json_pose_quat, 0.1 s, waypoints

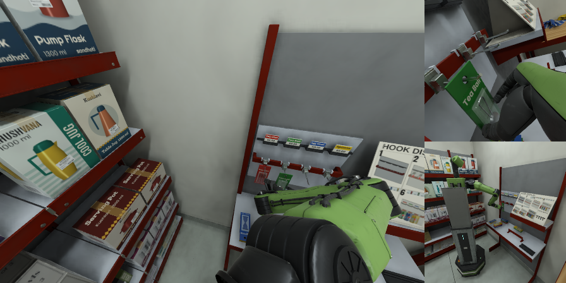R 167 -605 305, 42 -74 -53, -87 -50 1, 26, tips 14 18 124, 15 73 125, 6 45 62, -10 43 55. Base. Head -44 38. Camera 112 -61 924, 56 -55 -62, -70 -71 0
{"arm": {"position": [0.167, -0.605, 0.305], "rotation": [0.246, 0.758, -0.436, 0.417], "gripper": 0.026, "thumb": [0.014, 0.018, 0.124], "index": [0.015, 0.073, 0.125], "middle": [0.006, 0.045, 0.062], "ring": [-0.010, 0.043, 0.055]}, "base": [0.000, 0.000, 0.000], "head": [-0.775, 0.664]}

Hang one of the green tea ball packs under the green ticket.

{"arm": {"position": [0.178, -0.625, 0.305], "rotation": [0.250, 0.756, -0.434, 0.422], "gripper": 0.011, "thumb": [0.016, 0.028, 0.123], "index": [0.016, 0.062, 0.124], "ring": [-0.010, 0.042, 0.056]}, "head": [-0.774, 0.665]}
